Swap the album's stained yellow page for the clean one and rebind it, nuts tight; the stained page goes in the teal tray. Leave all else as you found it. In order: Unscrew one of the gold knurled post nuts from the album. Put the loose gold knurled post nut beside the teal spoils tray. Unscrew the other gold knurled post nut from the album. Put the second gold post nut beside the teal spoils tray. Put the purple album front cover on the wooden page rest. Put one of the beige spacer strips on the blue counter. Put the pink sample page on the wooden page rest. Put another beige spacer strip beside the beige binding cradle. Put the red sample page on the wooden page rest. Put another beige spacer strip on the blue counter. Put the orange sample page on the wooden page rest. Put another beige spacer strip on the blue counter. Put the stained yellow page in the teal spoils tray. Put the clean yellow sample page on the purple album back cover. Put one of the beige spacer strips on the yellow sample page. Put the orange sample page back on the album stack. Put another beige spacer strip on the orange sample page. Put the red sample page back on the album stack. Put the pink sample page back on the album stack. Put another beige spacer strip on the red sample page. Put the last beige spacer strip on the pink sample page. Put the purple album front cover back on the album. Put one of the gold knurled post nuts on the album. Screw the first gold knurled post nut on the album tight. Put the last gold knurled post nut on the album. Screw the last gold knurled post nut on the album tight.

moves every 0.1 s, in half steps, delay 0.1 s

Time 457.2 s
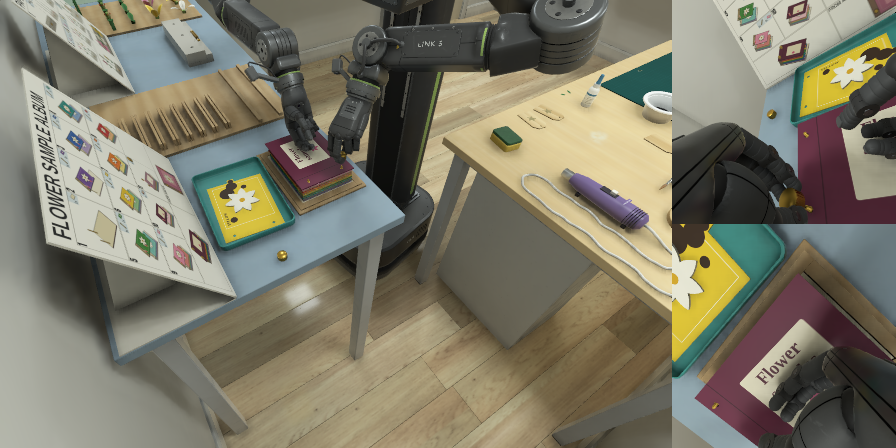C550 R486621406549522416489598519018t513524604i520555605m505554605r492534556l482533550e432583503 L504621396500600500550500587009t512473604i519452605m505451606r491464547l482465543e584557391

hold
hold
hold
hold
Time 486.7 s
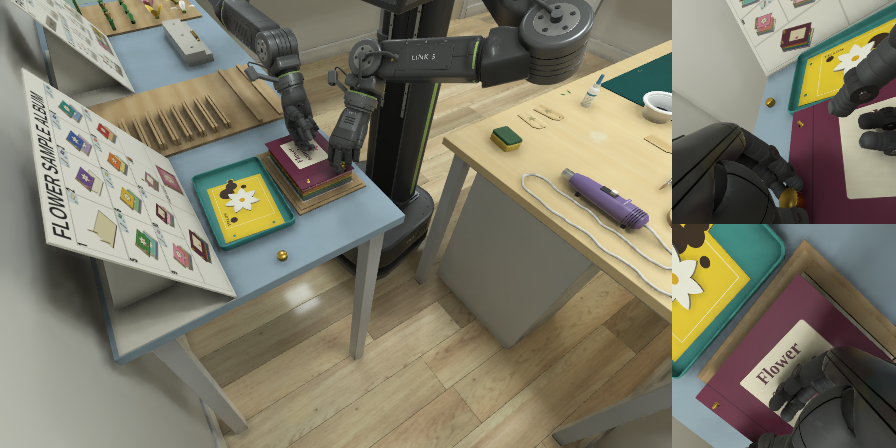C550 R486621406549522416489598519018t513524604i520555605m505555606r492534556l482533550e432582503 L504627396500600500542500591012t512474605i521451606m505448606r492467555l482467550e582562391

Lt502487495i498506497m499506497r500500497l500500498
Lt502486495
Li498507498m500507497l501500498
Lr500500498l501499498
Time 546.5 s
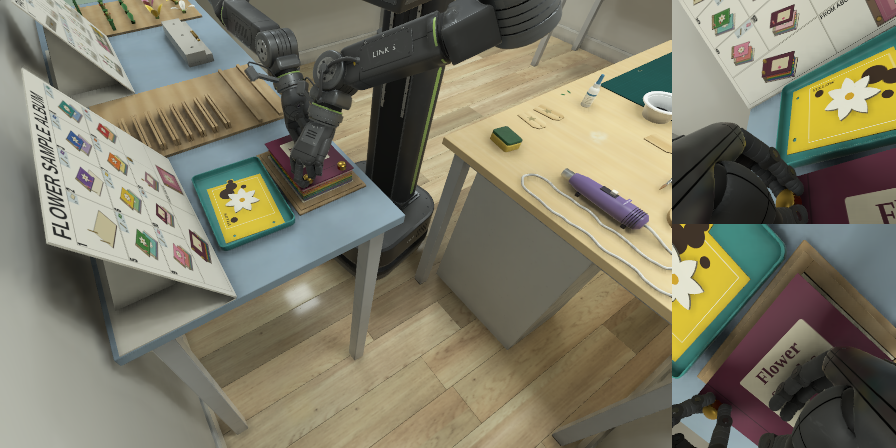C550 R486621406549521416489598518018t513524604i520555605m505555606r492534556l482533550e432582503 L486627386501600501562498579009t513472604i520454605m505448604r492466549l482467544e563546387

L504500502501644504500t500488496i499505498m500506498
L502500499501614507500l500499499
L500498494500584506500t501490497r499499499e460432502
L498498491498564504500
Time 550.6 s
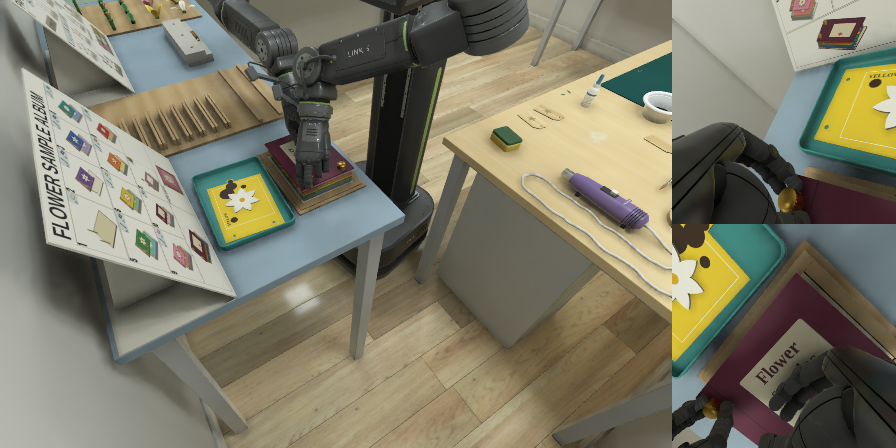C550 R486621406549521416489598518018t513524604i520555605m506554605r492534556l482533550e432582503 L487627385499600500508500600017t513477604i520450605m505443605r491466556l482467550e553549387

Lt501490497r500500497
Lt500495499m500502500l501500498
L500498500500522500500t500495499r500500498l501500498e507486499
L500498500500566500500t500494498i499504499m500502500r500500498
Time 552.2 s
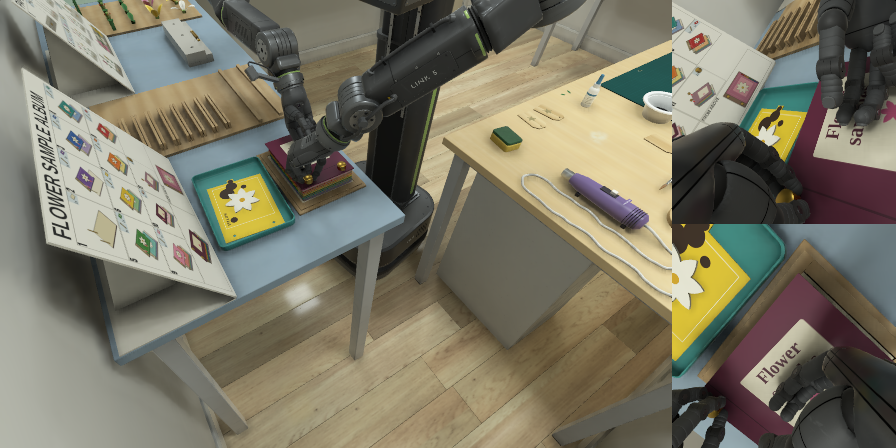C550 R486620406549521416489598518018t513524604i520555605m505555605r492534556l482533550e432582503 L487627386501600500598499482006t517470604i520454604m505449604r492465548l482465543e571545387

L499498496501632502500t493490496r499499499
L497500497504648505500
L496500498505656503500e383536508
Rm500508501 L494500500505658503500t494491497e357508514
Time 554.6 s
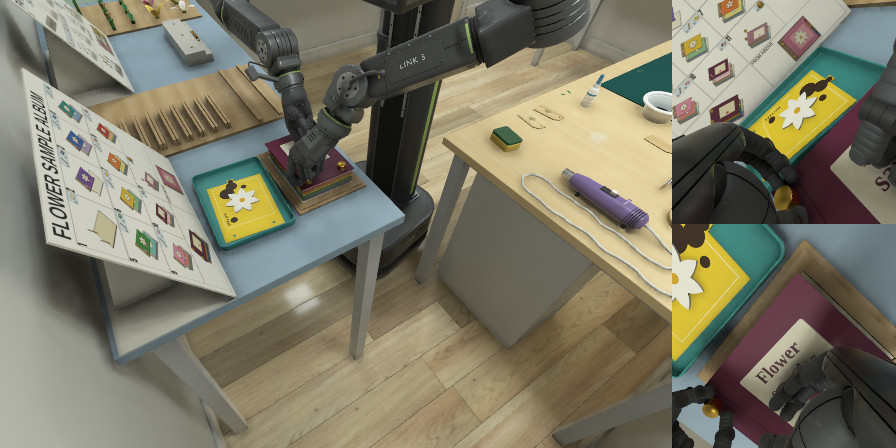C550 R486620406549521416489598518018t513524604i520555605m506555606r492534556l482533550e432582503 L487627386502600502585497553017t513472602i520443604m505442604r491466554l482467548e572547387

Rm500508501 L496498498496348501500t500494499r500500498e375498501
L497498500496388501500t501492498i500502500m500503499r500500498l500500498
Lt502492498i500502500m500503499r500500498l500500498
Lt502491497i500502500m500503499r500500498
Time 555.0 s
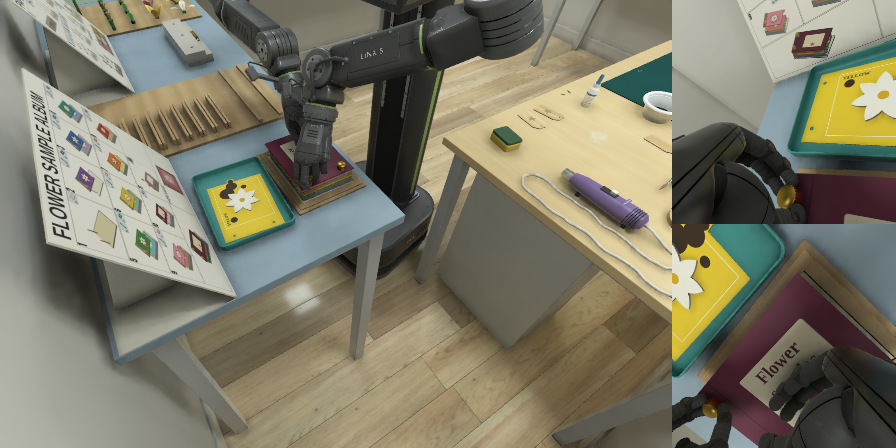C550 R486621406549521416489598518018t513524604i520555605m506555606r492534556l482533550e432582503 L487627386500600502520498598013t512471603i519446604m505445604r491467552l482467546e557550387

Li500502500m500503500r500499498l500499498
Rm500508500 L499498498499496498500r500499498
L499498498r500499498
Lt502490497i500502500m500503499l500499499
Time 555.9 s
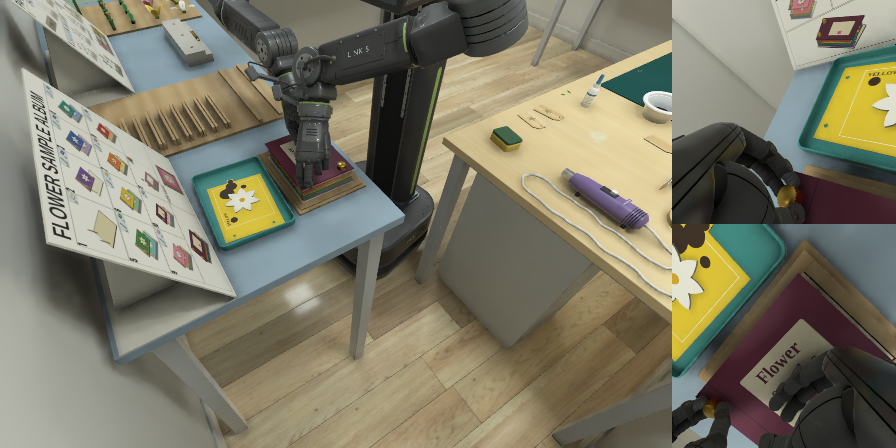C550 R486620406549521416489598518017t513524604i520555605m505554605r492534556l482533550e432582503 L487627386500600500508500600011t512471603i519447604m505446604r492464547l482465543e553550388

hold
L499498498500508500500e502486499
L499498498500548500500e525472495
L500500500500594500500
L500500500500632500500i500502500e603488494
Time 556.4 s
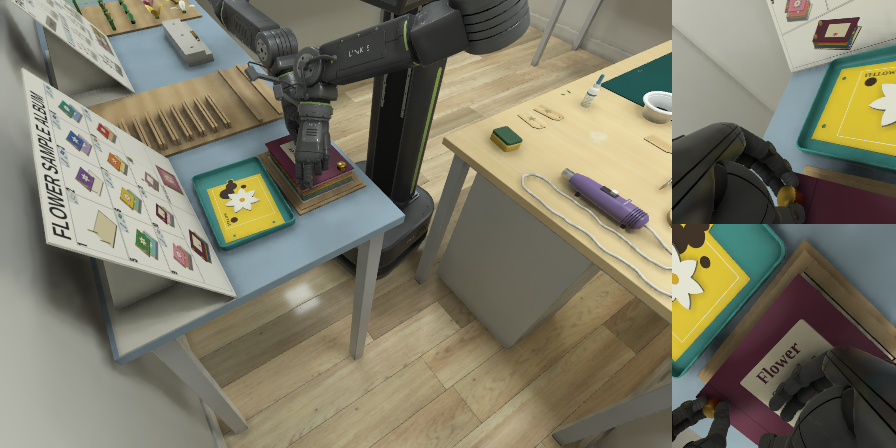C550 R486620406549521416489598518018t513524604i520555605m505555606r492534556l482533550e432582503 L487627386500600500515500599011t512471604i519447604m505446604r492464547l482465543e554548387

L503500500500650500500e615500502
Re501504504 L503500500501654502500t500490497e596498505
L503500500500652503500t498490497
Rm500508500 L500500500500626506500
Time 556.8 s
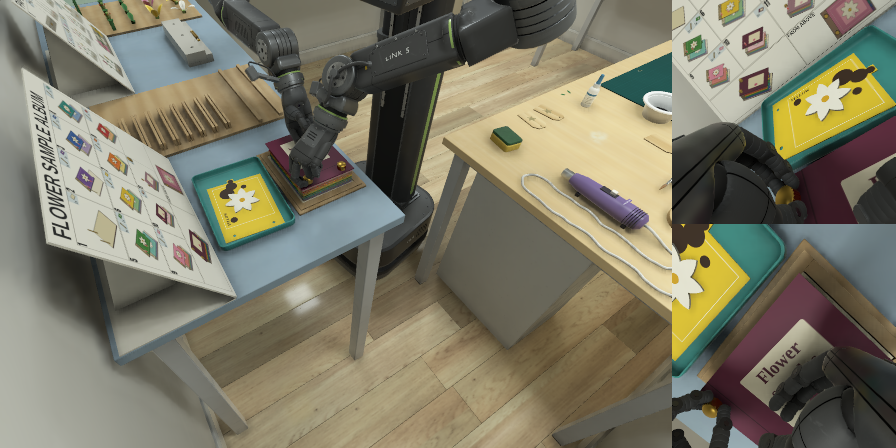C550 R486620406549521416489598518018t513524604i520555605m505555606r492534556l482533550e432582503 L487627386502600501578497562010t514470603i519448604m505446604r492464547l482465543e569546387

L499498498501596507500m500505499e467434502
L498498494500570506500e464452501
Rm501508501 L495498494498558504500
Rm501509501 L493498495497556503500
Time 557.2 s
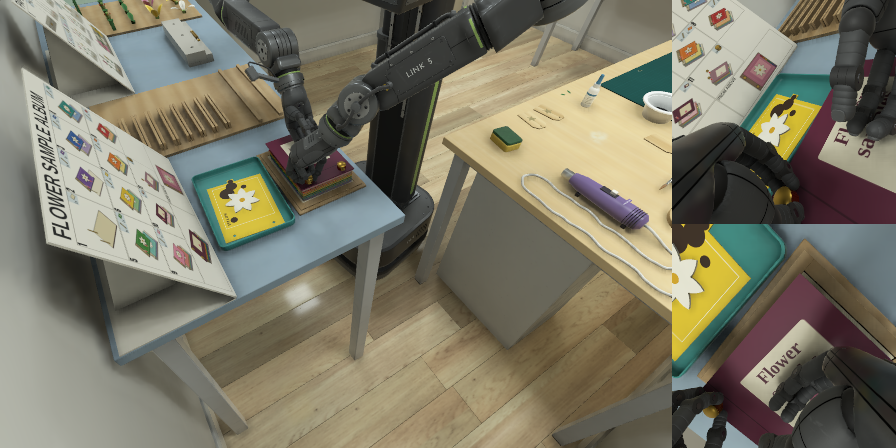C550 R486620406549521416489598518017t513524604i520555605m505554605r492534556l482533550e432582503 L488627386501600501600499501010t513470604i519449604m505446604r492464547l482465543e568537388

Re500506506 L495500497498564501500e528584499
Rm501509502 L496500498501592502500
L497500497501620502500t495490496m500502499
L497500500503642503500
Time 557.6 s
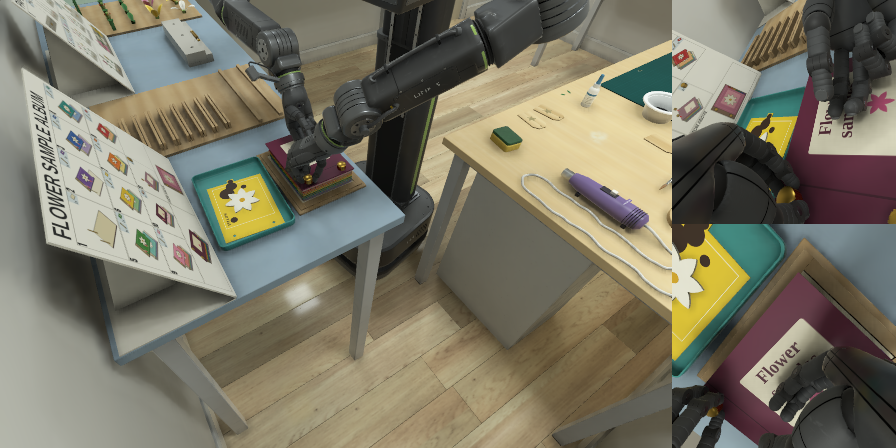C550 R487620406549521416489598518018t513524604i520555605m506554605r492534556l482533550e432582503 L487627385502600499596498471010t516470604i519449604m505448604r492464547l482465543e571546387

Rm500508501 L496500501504652505500e398548503
L494500502505658503500e366526509
L493500504505648503500t496493498m500502499e355500515
L493498504504606502500t499498499i500501500m500501500e390492515
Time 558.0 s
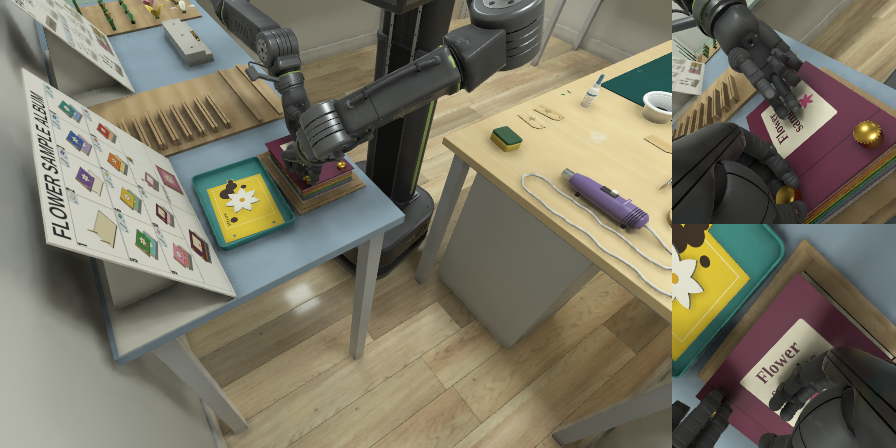C550 R486620406549521416489598518018t513524604i520555605m506555606r492534556l482533550e432582503 L488627385501600499546498411010t514470604i519448604m505447604r492464547l482465543e558555388

L494498505503548500500t501500500i500499500m500499500e445490510
Rm500507500 L495498504502472499500t500501500i500498500m500498500e516492497
L498500504500410500500t498502500i500497500m500497500
L501500502500368500500t498502500i500497500m500497500e608480484
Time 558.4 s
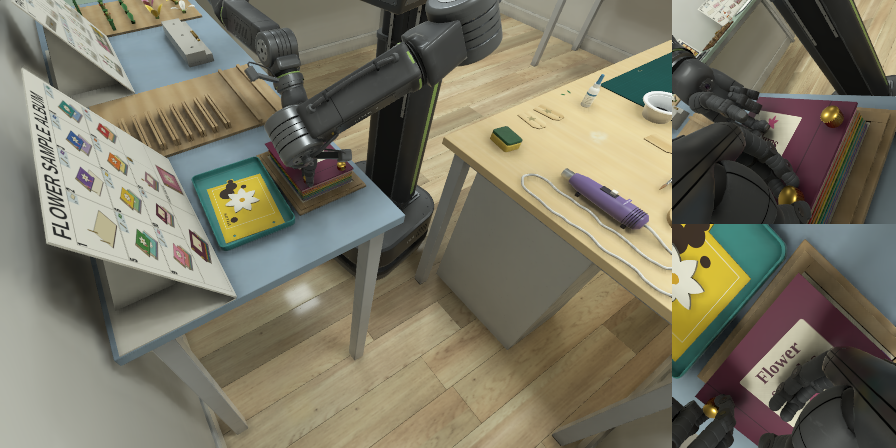C550 R486620406549521416489598518018t513524604i520555605m505555605r492534556l482533550e432582503 L487627385500600500509500400013t517472604i519447604m505446604r492464547l482465543e547553389

L501500502500350500500t498503500
Rm500509501 L503500503501346502500
L500500503501350502500t500501500i500497501
L498498504502378506500
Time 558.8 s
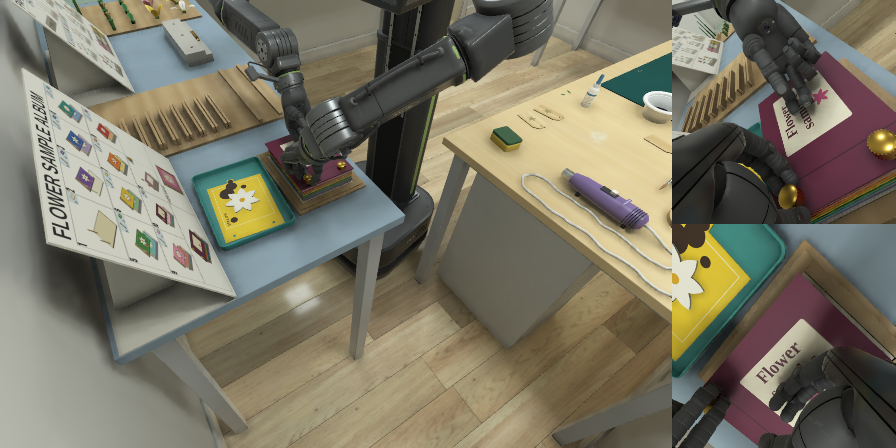C550 R486620406549521416489598518017t513524604i520555605m505554605r492534556l482533550e432582503 L487628385503600498581497442018t514475604i519446604m505443604r492464547l482465543e567547387

L497498505502410506500
L498498504502436506500i500497501e477430504
Rm500509502 L500500506503448503500t502498500i500497501e470440505
L499500508501452502500e491476502
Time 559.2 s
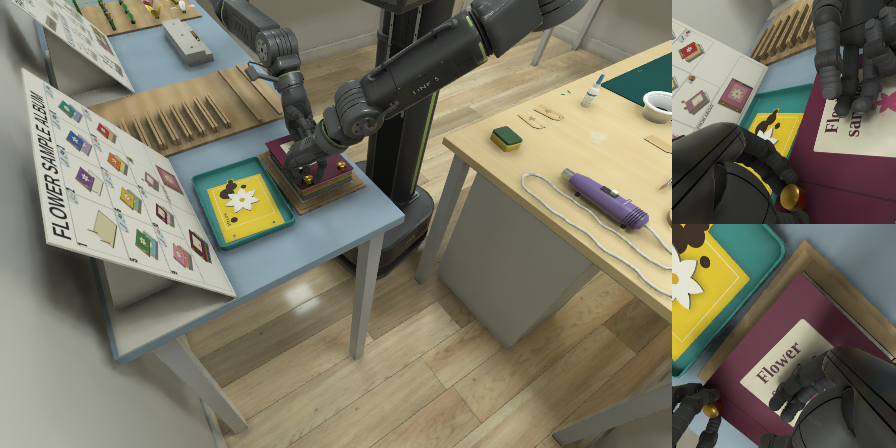C550 R486620406549521416489598518017t513524604i520555605m505554605r492534556l482533550e432582503 L487627385501600500599499490021t511477604i519443605m505443604r492464547l482465543e567536388

L499500508501452502500t505497499
Rm501509501 L500502506500436500500t505497499i500499500
L500502500500404500500t502499500
L499500496497372500500t499501500i500499500e513582500
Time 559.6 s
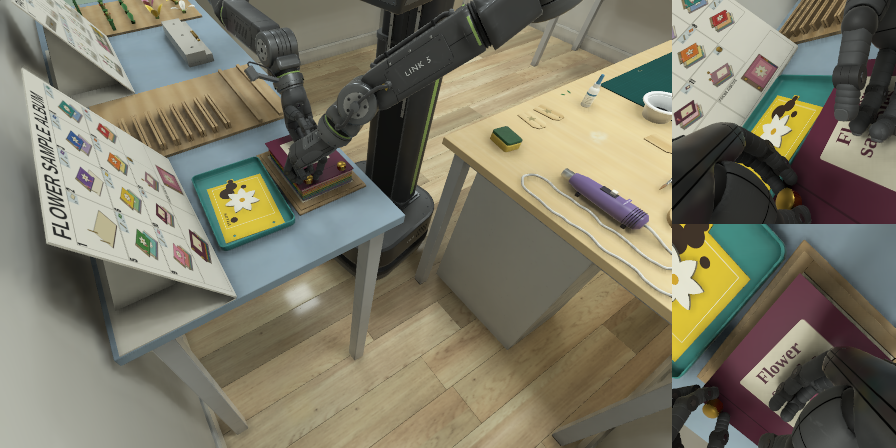C550 R486620406549521416489598518018t513524604i520555605m505555606r492534556l482533550e432582503 L487627386501600501599499513018t516474603i519443605m505443604r492464547l482465543e570539388

Rm500508500 L498498491496352501500i500499500e465564499
L495498491494342502500t497499501i501501501m500498501r500502509l501502507e426548497
L495500497494340502500i501501501e384518499
L497498500496362501500t498498501i501502501l500501506e379494503
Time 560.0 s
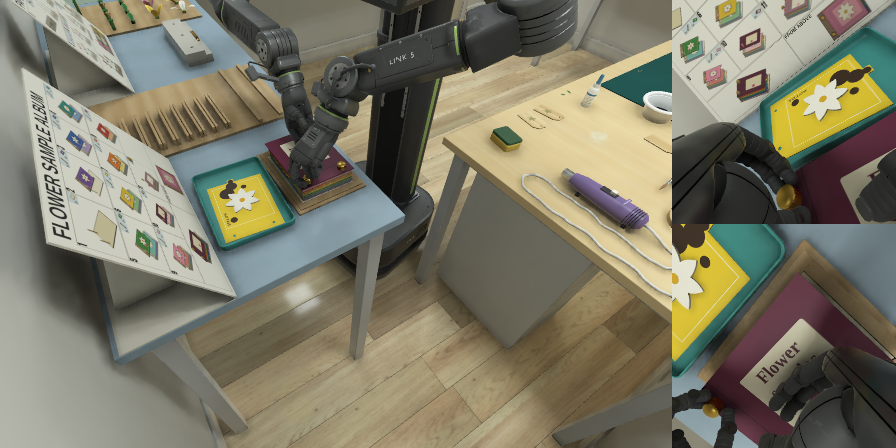C550 R486620406549521416489598518018t513524604i520555605m505554605r492534556l482533550e432582503 L487627386501600502556498583018t514474604i520445605m505442604r492466552l482467546e564551387

L500498500494408500500t499496500i500503501
L501500502t501495500i500504500
Lt501496500i500505500
Rm501509502 Lt501499500i500506500
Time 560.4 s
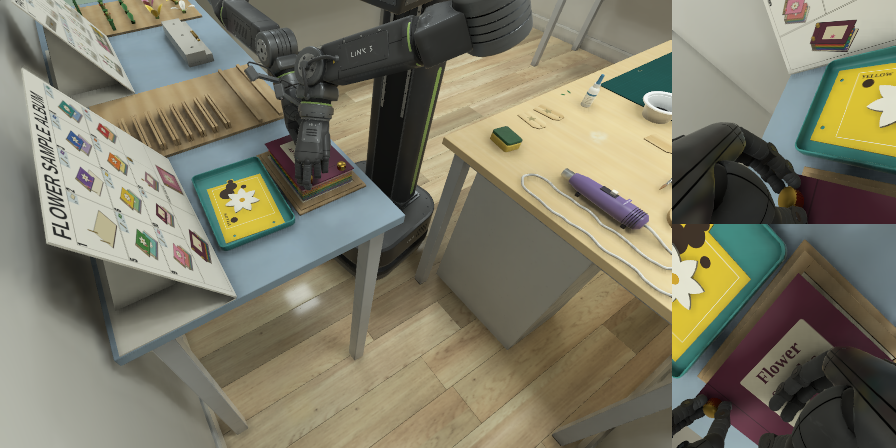C550 R486620406549521416489598518017t513524604i520555605m505554605r492534556l482533550e432582503 L487627386499600501511499599016t512473605i520448605m505441605r492466556l482467550e554549387

Lt501495499i499502500m500501500
Lt501490497i499503498m500504499r500500498l500500499
Rm500508501 L500502500t502484494i498505497m500506498l501500498
Li499506497r500500497
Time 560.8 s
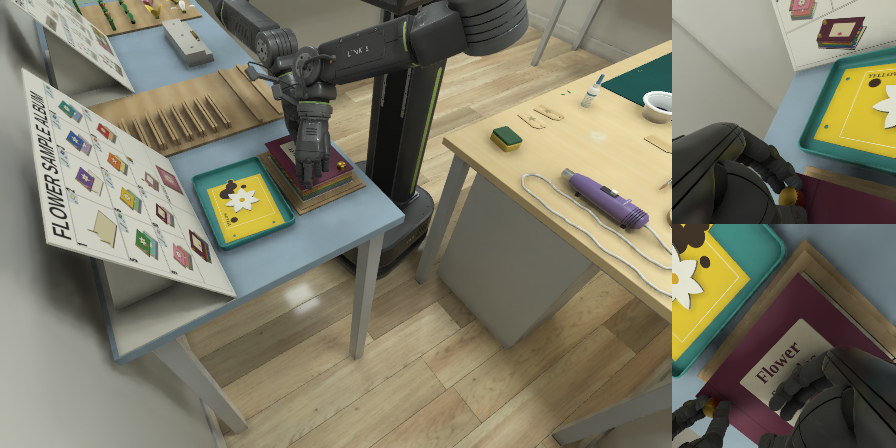C550 R486620406549521416489598518018t513524604i520555605m506555606r492534556l482533550e432582503 L487627386500600500508500600013t512472605i520449606m505442605r492466555l482467550e553549388

Rm500507500 Li499507498m500503499l501500498
Lr500500498l501500498
L500500497500526500500r500500498l500500498e512484498
L500500497500572500500r500500498l500500498
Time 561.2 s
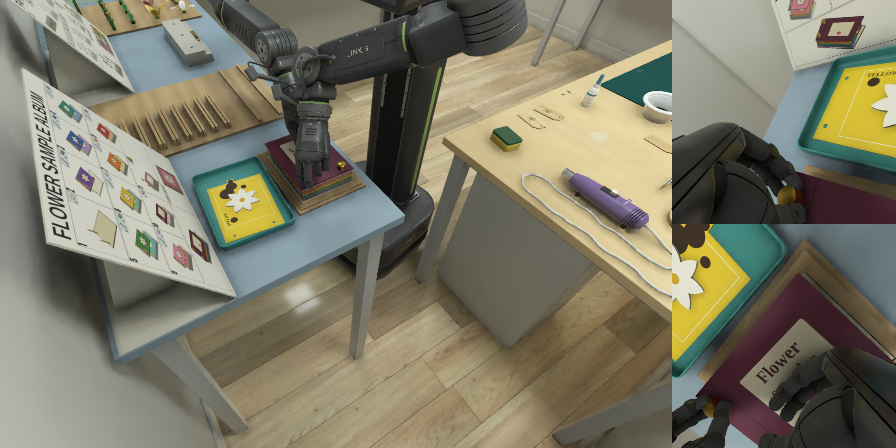C550 R486620406549521416489598518018t513524604i520555605m505554605r492534556l482533550e432582503 L487627386500600500509500600010t512470604i520450605m505446604r492466552l483467547e553549388

Rm500508501 L502500499500616500500r500500498l500500498
L503500500500642500500e612492499
L504500499500654500500r500500498l500499498e608498503
L504502499501656502500
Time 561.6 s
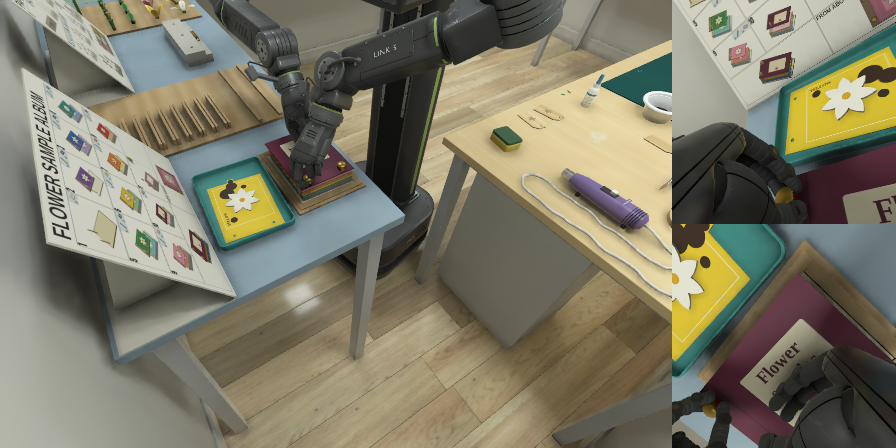C550 R486620406549521416489598518018t513524604i520555605m505554605r492534556l482533550e432582503 L487627386502600501571498570007t515469604i520453604m505446604r492466550l482467545e567546387

L503500497501642504500t498488496i499503499m500503499r500499498
L500500497501610507500
L498500494498582507500e464442501
L495500491497562505500
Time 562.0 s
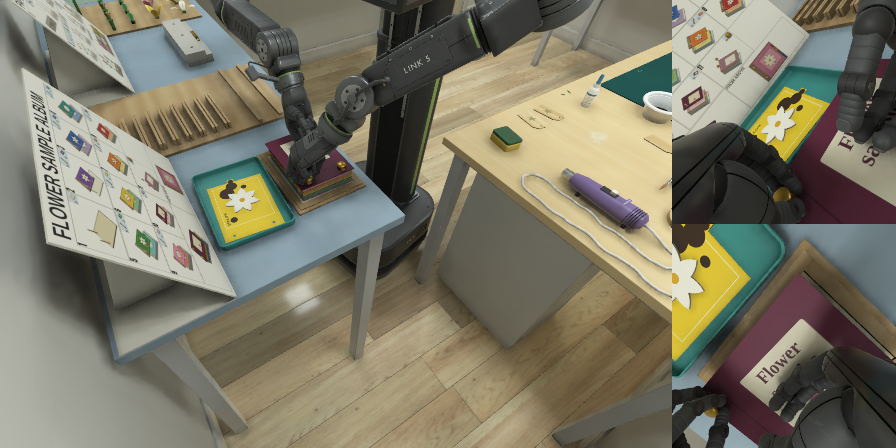C550 R486620406549521416489598518017t513524604i520555605m505554605r492534556l482533550e432582503 L487627387502600502599498514006t514467604i519454604m504445604r492466548l482466544e570541387

L494500492497556503500t497490496m501505498r499499499l500499499
L495500494498556504500e527566498
Re500508506 L498500494500576503500t493489496i500502499e527596501
L498500494501606502500t492489496m500502499r500499499
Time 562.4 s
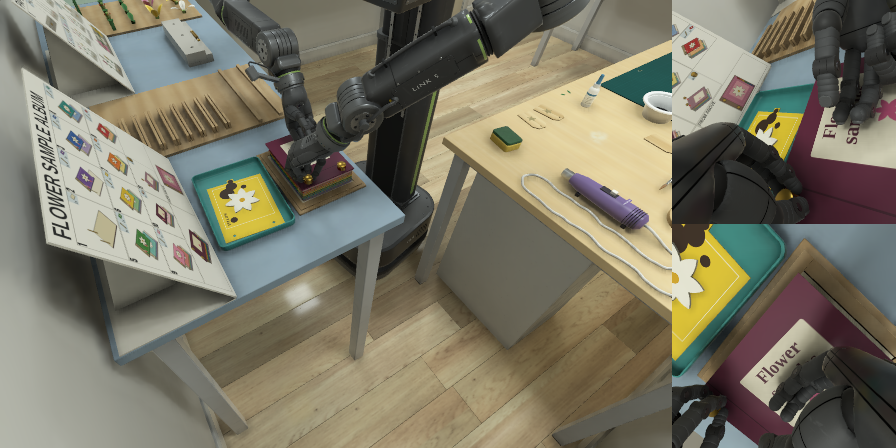C550 R486620406549521416489598518017t513524604i520555605m505554605r492534556l482533550e432582503 L487627386501600500598499482006t517468604i519453604m505447603r491465547l482465543e569541387

Rm500509502 L498500494501632502500
L496500495504648505500
L493500498504656505500e379534506
L492500499504658505500t494491496e356508513
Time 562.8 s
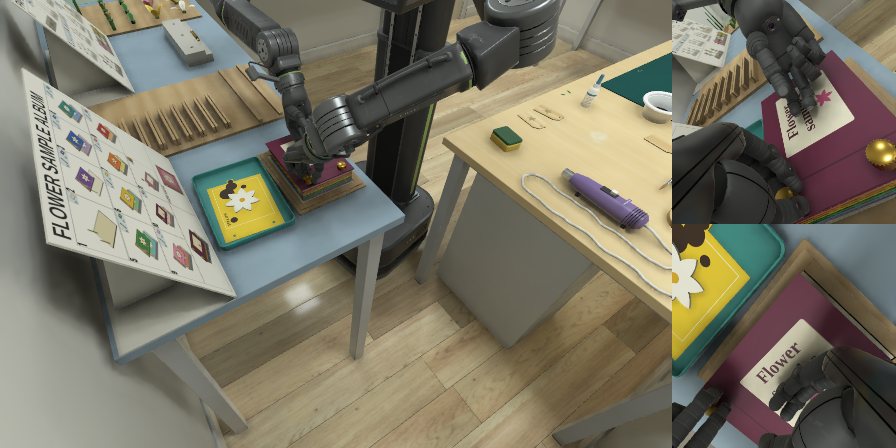C550 R486620406549521416489598518018t513524604i520555605m505555606r492534556l482533550e432582503 L488627385502600499564498423006t517467604i520452604m506446603r492464547l482465543e566554387

Rm500507500 L490498501503630503500t496496499i500501500m500502500e372488517
Lt500501500i500499500m501500500e411486513
L491498502501508502500t498502500i500498500m500498500
L494500502500438500500t497503500i500498500m500497500
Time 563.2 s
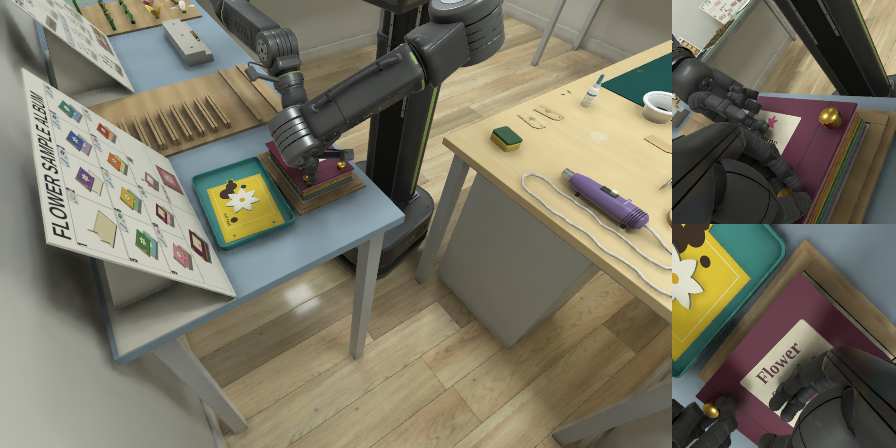C550 R486621406549521416489598518017t513524604i520555605m505554605r492534556l482533550e432582503 L487627385500600500506500400006t521467603i520451604m506446603r492464547l482465543e547554389

L497500503500386500500t496504501i500497500m500497500e592484485
L497498503500358500500t496504501i500497500m500496500
L498498501501348502500t493510501i500492501m500495501r500500501l500501501e615462494
L498500501501346502500t492512500i500491501r500502505l500502504e595454498
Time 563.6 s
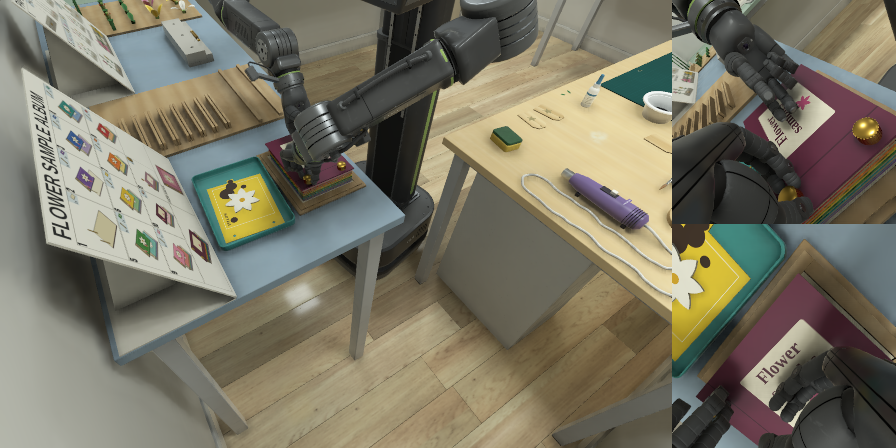C550 R486620406549521416489598518017t513524604i520555605m505554605r492534556l482533550e432582503 L487627385501600499559498419013t519471604i521448604m506442603r492464547l482465543e557551387

L500500503501364504500t492512500i499491501m500499501r500501504l500501503
L497498505502394506500t497504500i499492501r500501506l500500504
L497500505502424506500t500499500i499493501m499501501l501500503
L498500504501442504500i500494501r500501504l501501503e473436505
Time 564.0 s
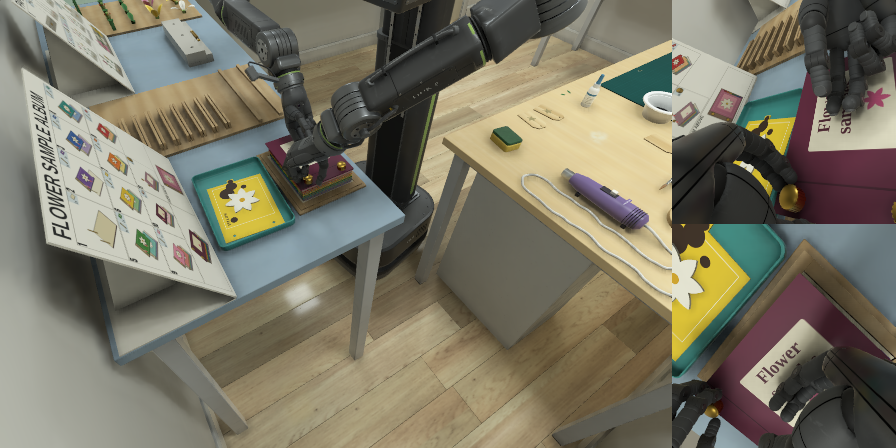C550 R486620406549521416489598518017t513524604i520555605m505554605r492534556l482533550e432582503 L487627385501600499597498478029t511482604i519441604m506440604r492466553l482466547e569543387

L501500504501450502500i500495501m499500501r500500502
Rm501509501 L501500507503452500500i500498501m500501501l500500502
L500502506503448500500t502497500i500500501m500501500l500500501
L500502503500420500500t501492499i500504500m500504499r500500499l500500499
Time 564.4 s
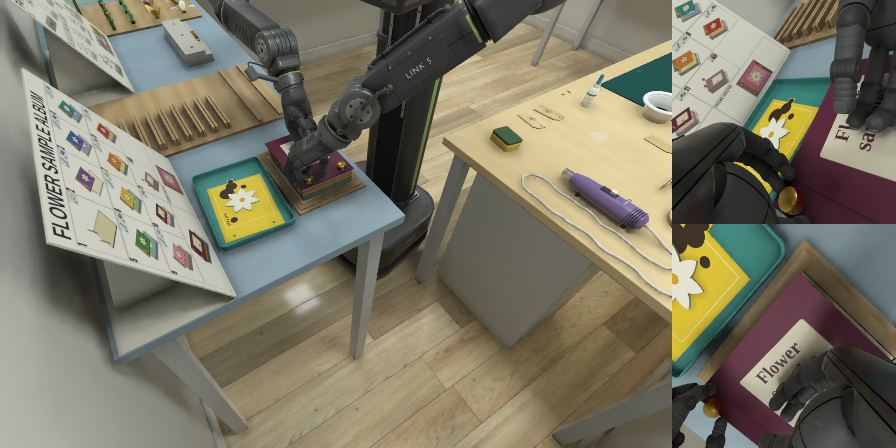C550 R486621406550521416489598518017t513524604i520555605m505554605r492534556l482533550e432582503 L487627386501600501600499506028t512480604i519438605m505441605r492466555l482467550e566535388

L500502497497388500500t501487497i500507498m500506498r500500497l501500498
L499500493496360501500t500502501i501502500m500500501r500500501l500500501e493572498
L498500491496346501500t500504501i500501500m500498501r500500501l500500501
Rm500509501 L496500495496342501500t500506501i500501501e408534497
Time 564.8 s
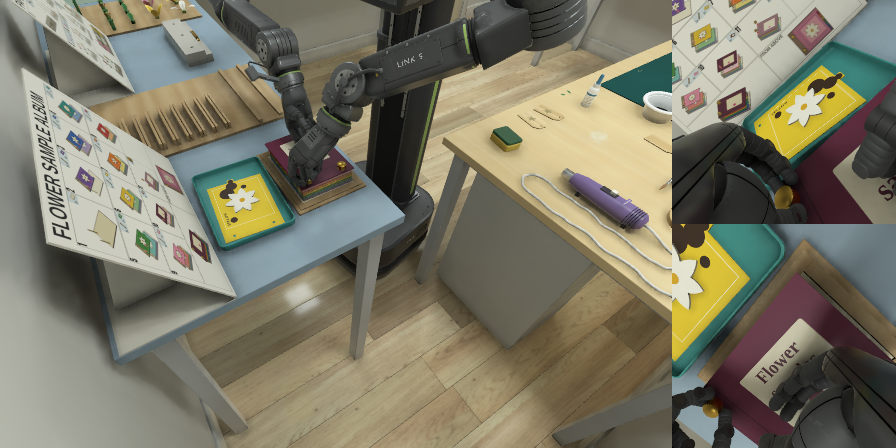C550 R486620406549521416489598518018t513524604i520555605m506554605r492534556l482533550e432582503 L487627386502600502580497560018t513474604i520444604m505444604r492466555l482467549e572547388

L497500500496346501500i500503501e375504501
L498500501494384500500
Li500504500e430488504
Rm500509501 L503500500496470498500t500501500i500505500
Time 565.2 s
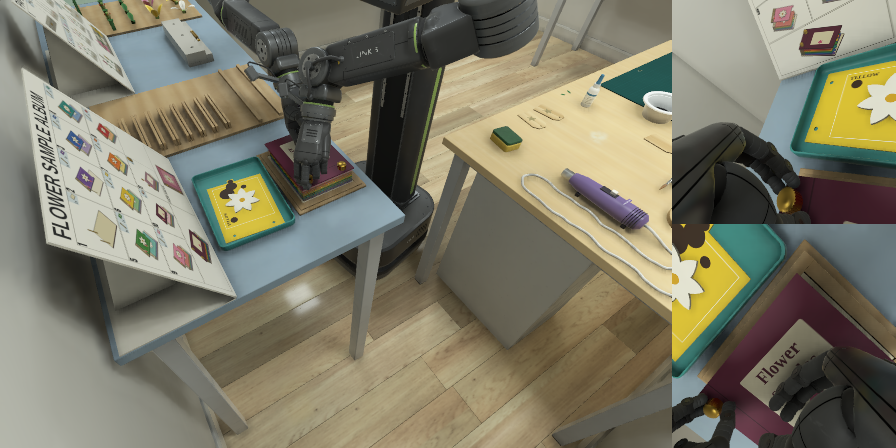C550 R486620406550521416489598518018t513524604i520555605m505554605r492534556l482533550e432582503 L486627386499600501516499599020t513478604i520447605m505442605r492466555l482467550e557550387

L503500500
hold
Lt500496499i499501499m500502499
Lt501490498i499503498m500505498r500500498l500499498
